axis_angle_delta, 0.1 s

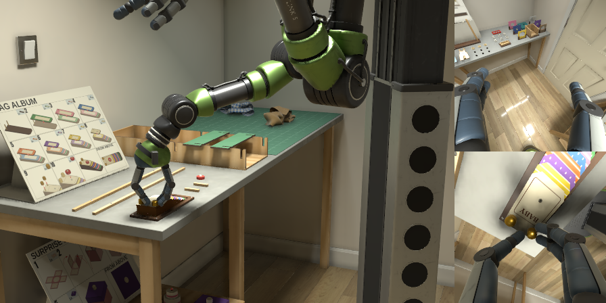R 487 -101 50, 0 0 -100, -98 -18 0, 16, tips 0 -18 145, 12 16 147, -12 16 147. L 490 419 523, 76 31 -57, 38 -92 1, 126, tips 0 75 145, 12 -74 147, -12 -74 147. Base. Camera 447 1435 547, -9 -97 -24, -100 10 0

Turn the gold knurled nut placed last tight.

right position: 0.0 0.0 0.0; gripper: 0.6; thumb: 0.0 0.5 0.0; index: 0.0 -0.5 0.0; middle: 0.0 -0.6 0.0
left position: 0.0 0.0 0.0
base: 0.0 0.0 0.0
